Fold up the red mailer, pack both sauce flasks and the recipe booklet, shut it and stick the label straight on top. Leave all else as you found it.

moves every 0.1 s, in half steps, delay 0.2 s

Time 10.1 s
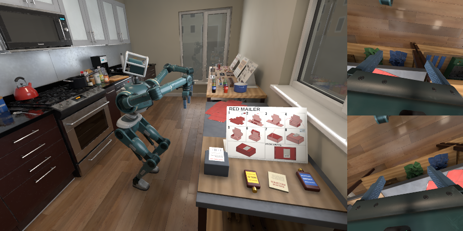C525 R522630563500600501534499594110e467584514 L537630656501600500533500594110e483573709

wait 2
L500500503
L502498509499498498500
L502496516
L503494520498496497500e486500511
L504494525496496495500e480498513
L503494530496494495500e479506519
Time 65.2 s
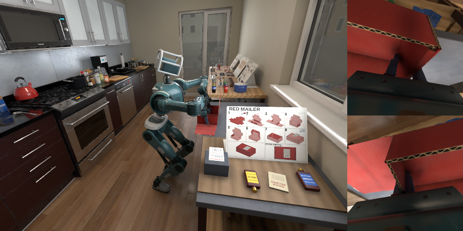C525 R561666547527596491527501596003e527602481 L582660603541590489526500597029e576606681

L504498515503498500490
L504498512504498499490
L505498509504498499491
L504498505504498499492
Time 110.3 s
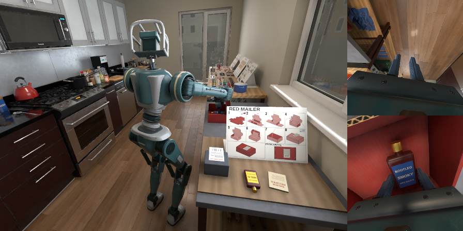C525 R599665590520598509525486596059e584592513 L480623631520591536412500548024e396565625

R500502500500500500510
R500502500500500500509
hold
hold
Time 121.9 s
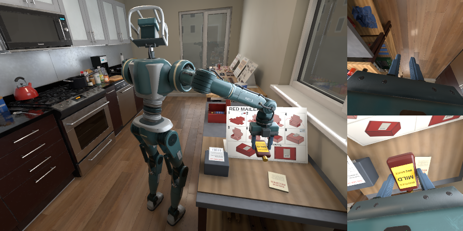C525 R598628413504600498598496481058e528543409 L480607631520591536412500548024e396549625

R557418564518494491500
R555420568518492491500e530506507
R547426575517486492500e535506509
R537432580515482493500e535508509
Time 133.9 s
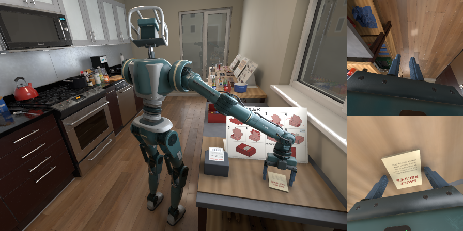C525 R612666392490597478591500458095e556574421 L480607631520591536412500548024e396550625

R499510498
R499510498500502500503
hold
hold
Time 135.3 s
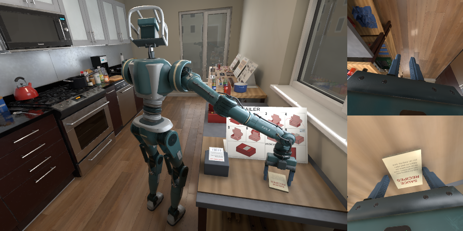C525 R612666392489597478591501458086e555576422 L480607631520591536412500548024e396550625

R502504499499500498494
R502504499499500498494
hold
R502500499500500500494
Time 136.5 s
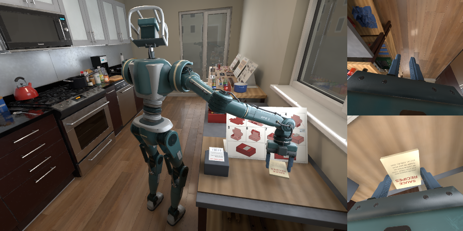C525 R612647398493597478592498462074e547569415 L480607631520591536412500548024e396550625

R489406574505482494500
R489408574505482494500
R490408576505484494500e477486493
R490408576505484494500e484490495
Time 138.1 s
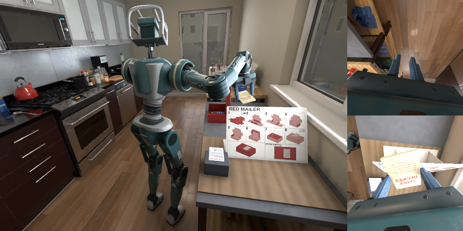C525 R595585472517598501597483514074e542551412 L480607631520591536412500548024e396550625

R478514615493466498500e601502566
R480518619492464499500
R482520617490462497500
R480520619490462497500
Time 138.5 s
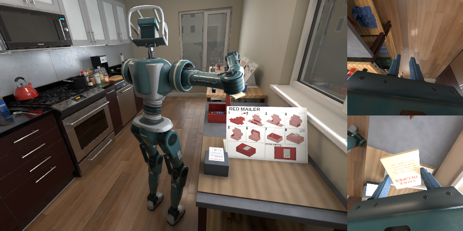C525 R590587496518598501591483538074e561550422 L480607631520591536412500548024e396550625

R481520616490464497500
R480520619490464497500
R481522616492464496500e558514627
R483526612492464496500
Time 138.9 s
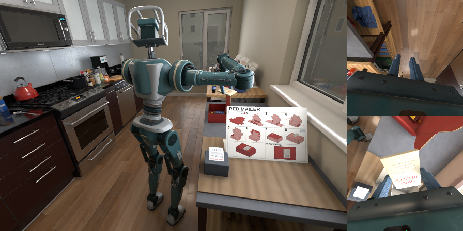C525 R587591521520598499576485563074e582553446 L480607631520591536412500548024e396550625

R486534607492466496500
R491544600492470499500
R496552586494474499500
R499558577494476499500
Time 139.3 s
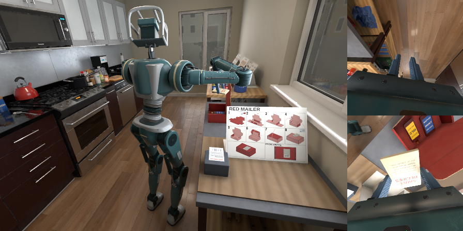C525 R583598544522597497558489581074e592556473 L480607631520591536412500548024e396550625

R502564569494480499500
R506572564494482499500
R508578560494484499500
R510580555494484499500e487526553
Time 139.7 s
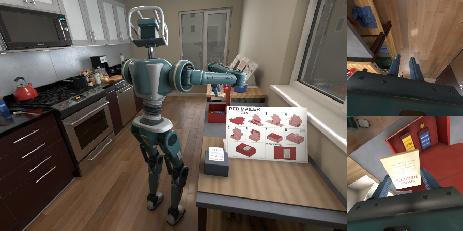C525 R583611561523597496544494590074e592562490 L480607631520591536412500548024e396550625

R510584555496484501500e485526552
R511582557497486500500e481536550
R511584557496486498500e474544555
R512578551496486498500e473536551
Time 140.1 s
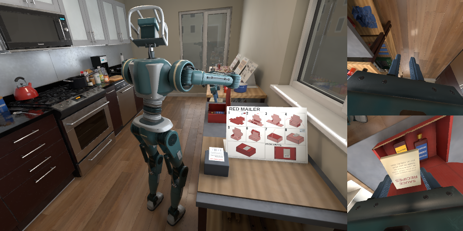C525 R585628573523597494533498594074e589568502 L480607631520591536412500548024e396550625

R509548531497492500500
R505516509
hold
hold
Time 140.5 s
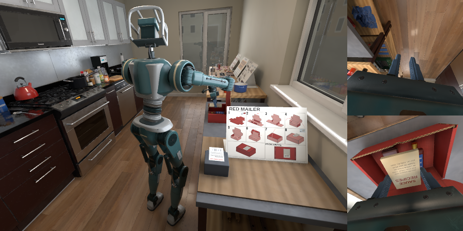C525 R587641582524597493525500597074e584575513 L480607631520591536412500548024e396550625

hold
R500500500
R510508497
R531520494
R537540492
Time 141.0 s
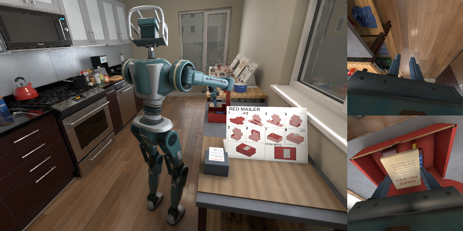C525 R587641582524597494526500597074e584575512 L480607631520591536412500548024e396550625

R522560496
R504570499
R498564501
R500550500
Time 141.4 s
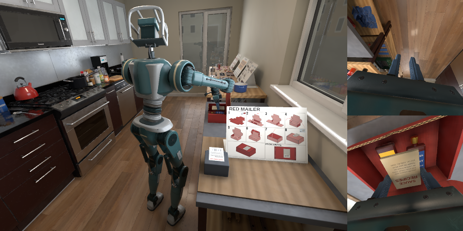C525 R593649580524597493526500597074e584578512 L480607631520591536412500548024e396550625

R500536500
R500524500
hold
hold
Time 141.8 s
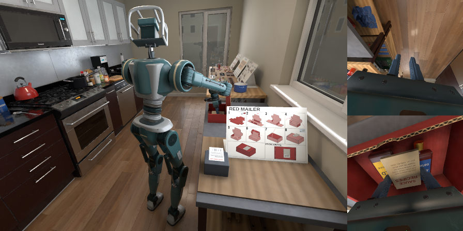C525 R592661580524597493526500597074e581584513 L480607631520591536412500548024e396550625

hold
hold
R500502500500500500511
hold
hold
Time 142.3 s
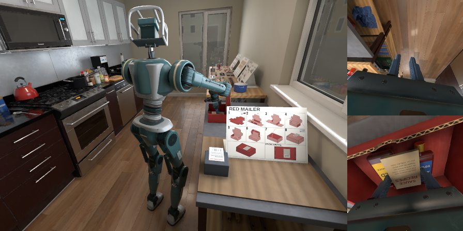C525 R592662581524597493526500597074e580584514 L480607631520591536412500548024e396550625

hold
R500484500
R500450500e516472488
R500424500e522460486
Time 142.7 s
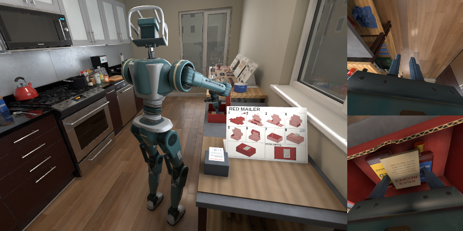C525 R592662581524597493525500597085e580584514 L480607631520591536412500548024e396550625

R499418498500498500500e520462487
R484428499500490500495e516470488 Le500492500
R467444500500478500500e511476489
R444462500500464500494
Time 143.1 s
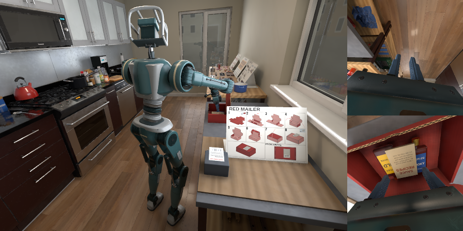C525 R592648580524597494525500597085e584578512 L480607631520591536412500548024e396550625

R424478500499452498494
R413488499500446497494
R410490498502444499494
R412490497500444500494
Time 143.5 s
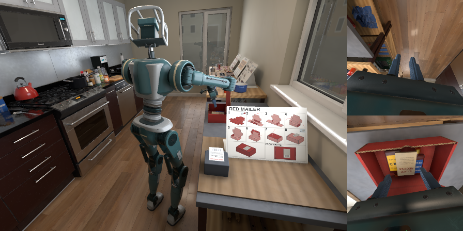C525 R581639580525597500501500600074e586574509 L480607631520591536412501548024e396549625

R412490500499444498494e497494515
R410488501499444498494e496492518
R409488500500444500494e493496520
R408490498500444500494e491496525
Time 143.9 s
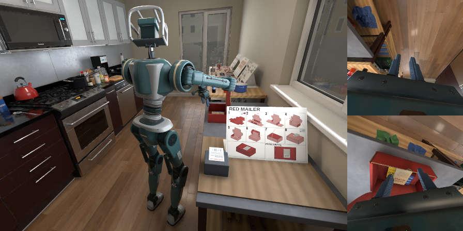C525 R562637580524597511460500592062e586574510 L480607631520591536412500548024e396549625

R409490497500444500494
R428492498500456500494
R466496498500478500494
R493498500500494500494
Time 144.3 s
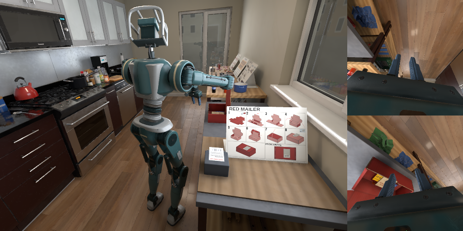C525 R543635580517597519426500567050e584573515 L480607631520591536412500548024e396549625

R503500500500500500496
hold
B500501499
B501503495
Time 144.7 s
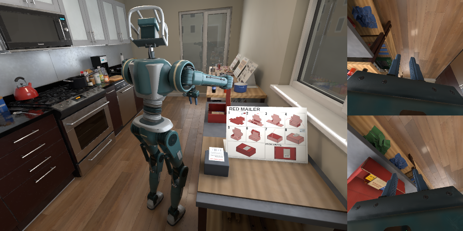C525 R538634579515596521419500559040e583573516 L480607631520591536412500548024e396549625

B503506490
B504510484
B505513478
B507517473
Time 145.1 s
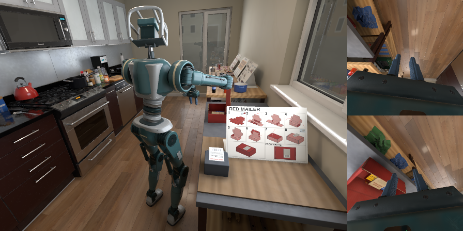C525 R539634579516596521420500560040e583573516 L481607631520591535413500549024e397549627

B509520468
B510522463
R498500501 B511525458
B512528454
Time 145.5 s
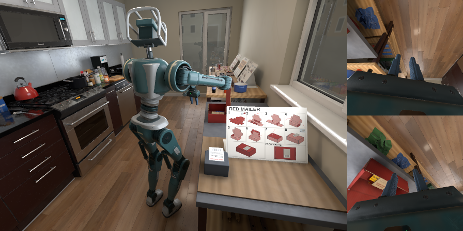C525 R540634580517596520425500566040e579573513 L487607636523591534417500555024e403549638

B513530451
B514531448
B515533445
B516535441
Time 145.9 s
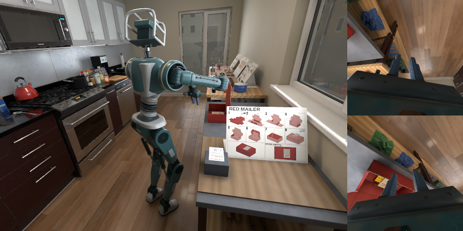C525 R543634580520596517435500576040e573573508 L497607643527591530425500566024e415549656

B516537438
B517538437
B517538437
B518538436
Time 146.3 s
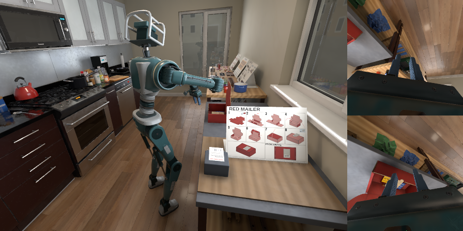C525 R547634579523596513449500586040e563573503 L513607649532591525438500578024e434549677

B518539435
B518539435
B518539435
B518538436
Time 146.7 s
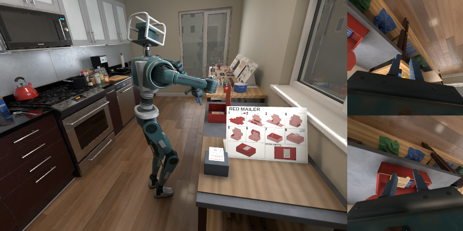C525 R550634578525596509466500594040e553573500 L530607653536591519454500589024e458549695

B517536439
B516535441
B515534443
B514532447
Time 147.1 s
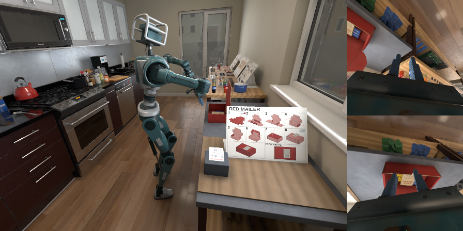C525 R554634576526596504485500599040e541573499 L548607654539591511471500596024e485549708

B513530450
B512528454
B511526457
B510523462
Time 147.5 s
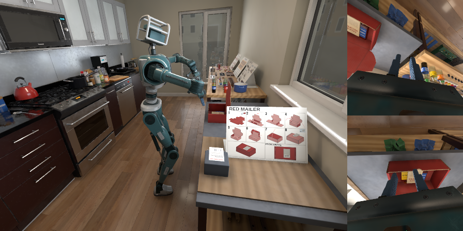C525 R556634574526597500501500600040e532573500 L563607651540591505487500599024e510549715

B509520467
B507517472
B506514477
B504511482
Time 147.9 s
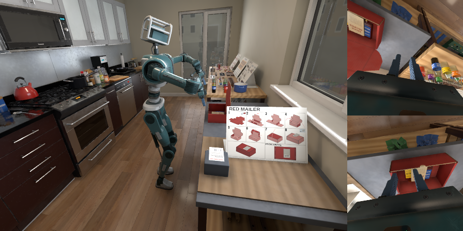C525 R558634572526597497512500599040e525573502 L574607648541591500499500600024e528549718

B503507488
B501503494
hold
hold
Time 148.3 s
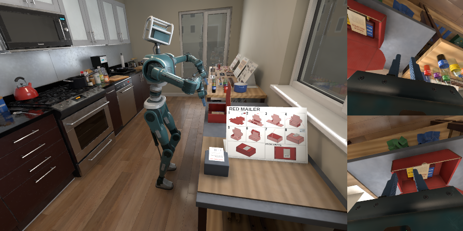C525 R559634571526597495518500598040e522573503 L579607646541591498504500600024e537549719

hold
hold
R485492458504476492500 L534504492495524496503
R472482418509450485500 L571508483492548493504
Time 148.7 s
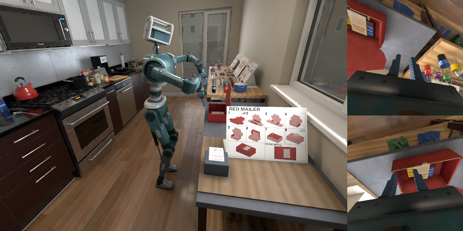C525 R559634571526596495518500598040e522573503 L579607646541591498504500600024e538549718

R474476404513438480500 L584508481491558492500
R490478412513436480500 L585508485488562491500
R515480428509440483500 L585510495487562493500
R537480444508446484500 L579510505488558491504
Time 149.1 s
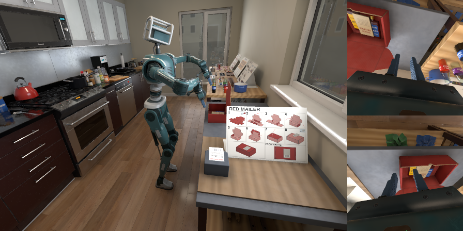C525 R554631558533594510489493599040e504569486 L591608643541589482532504595028e537551720

R559480452509450483500 L575508508490556493500
R571480455509450483500 L570508512490556493500
R579480459508448484500 L567508514488556491500
R585478463507448482500e535500513 L563510517488556491504
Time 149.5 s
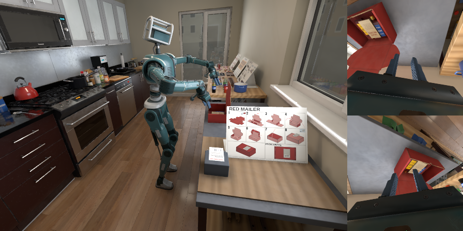C525 R561627545536588532449489586040e488563477 L608610644533585459569509572032e538554719

R582480465509448483500 L553508510490554490500
R582480462509448483500 L542506498490552490500e542522443
R576484464508450484500 L523508480488554491500e544520433
R576484467508452484500 L510510464488560491504
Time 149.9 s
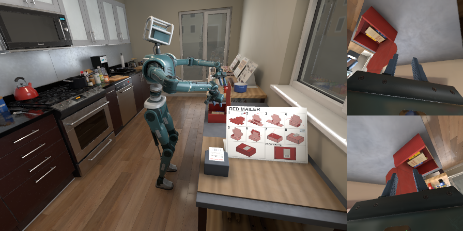C525 R579622536530580551420492560040e495564480 L621611647518579442592508539036e545561711

R564496478507458487500 L493512448488558491500
R552506493505468491500 L476512433490552490500
R532510498502480493500 L474524434494536492500
L481534446498518497500
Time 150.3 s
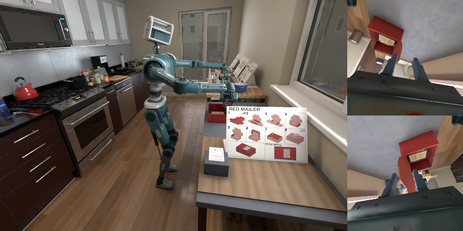C525 R594619530518573566404498528040e511569490 L624613639496574432600504498040e554565694

R502502499 L490528467
L497510487
L500502500
hold
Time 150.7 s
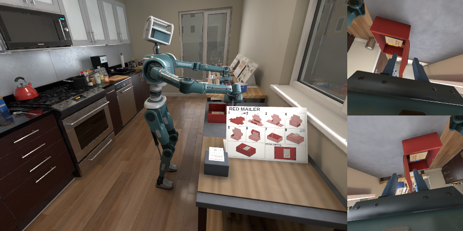C525 R598620530514572568402500519040e517570497 L620619628486572432598500480040e556569686

hold
hold
R503514513501500502497 L497514487501500502497
R506526528500500503493 L495526474500500503494
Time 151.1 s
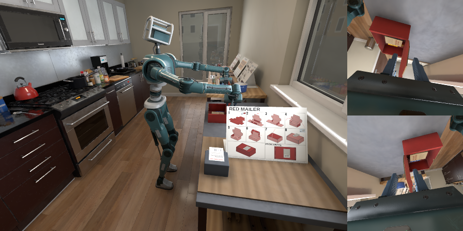C525 R598620530514572568402500520040e517570496 L620619628486572432598500480040e556570686

R510534535501500504500 L494534466501500504500
R508532534501500504494 L496532468500500503494
R506528528 L495528474
R505522519500500500495 L495520481500500500494
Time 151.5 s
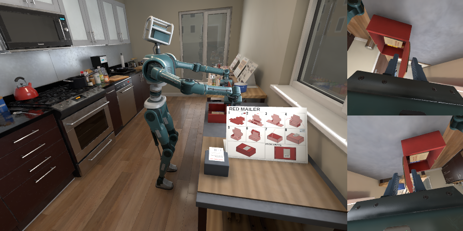C525 R600626536512572568402498520029e519572499 L619624622485572432598502480030e557572682

R503512510 L497510490
hold
hold
R500498500500500500494 L501500502500500500494
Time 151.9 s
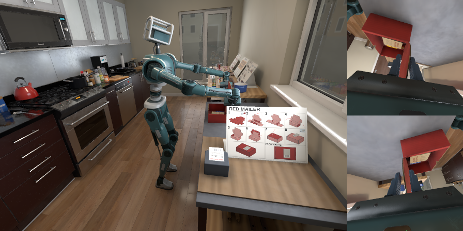C525 R601630539512572569402497520022e521575503 L618628619484572432598502480022e557574679

hold
R500500500500500500495 L500500500500500500495
hold
hold
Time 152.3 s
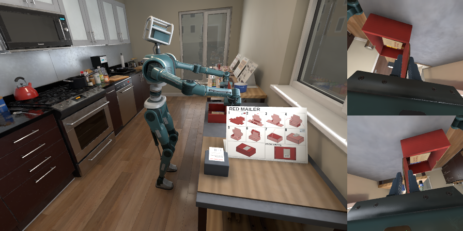C525 R601629539512572569402497520012e521575503 L619628619485572432598502480012e557574679

R500500500500500500497 L500500500500500500497
R500500500500500500497 L500500500500500500497
R500500500500500500497 L500500500500500500497
hold
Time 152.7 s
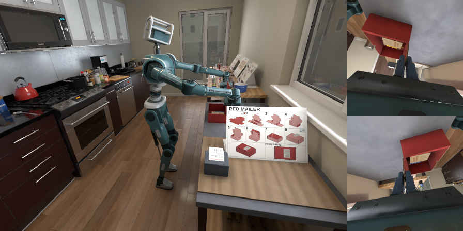C525 R601629539512572569402497520006e521575503 L619628619485572432598502480006e557574679

hold
hold
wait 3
R493500500498518497500 L491500502502484499500e491488550
R485498504498538494500e436492430 L484498502502468496500e475486592
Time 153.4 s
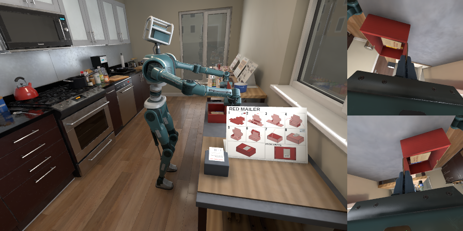C525 R601629539511572569402497520002e521575503 L619628619485572432598502480002e557574679

R476498508498550494500 L474498502502454496500
R477498510499558496500 L473498498502446499500
R480498513500556497500 L475498497501446502500
R483496513502550499500e471458469 L477496493501452502500e485460539
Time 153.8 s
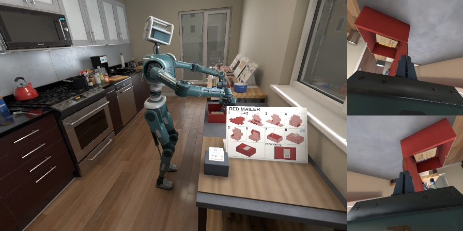C525 R597630541532572561411500546002e511573492 L615628619505572431600499506002e552572694

R484496515502544499500 L480496493501454502500e497448522
R487496515502538499500e491470489 L482498493501460502500e503446510
R488498517503534500500e495500496 L484500492501464502500
R489500516503532500500e492518499 L485500491501468502500e504474499
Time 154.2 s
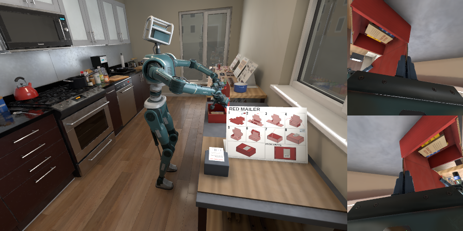C525 R593630543552572545434501575002e503566484 L610628618529572437591499541002e548565705

R489500516503532500500e491534502 L485500491500468503500e499508498
R490502520502536499500e493548508 L486502488498462501500e492540503
R491502522500542497500 L486500485499456498500
R491504525502548496500 L484500482498450497500
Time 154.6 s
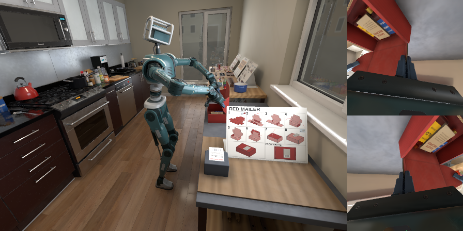C525 R591630546562572531454501589002e501568484 L607628617543572446578500562002e548560706

R491506527504554492500 L481502479495446494500
R489510531503560488500 L479504476493440488500
R490512533504560482500 L479506473489438483500
R489516531503556478500e531568567 L478508474487444480500e509568430
